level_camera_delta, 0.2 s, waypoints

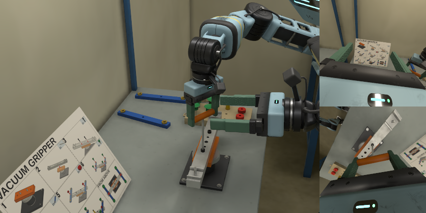R 101 578 975, -1 100 1, -80 -1 -60, 83. L 107 388 672, -96 8 29, 29 9 95, 110. Base. Camera 825, -2 48 88, 100 5 0

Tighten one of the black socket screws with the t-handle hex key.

R500501501502515500490 L500500500 B500500500
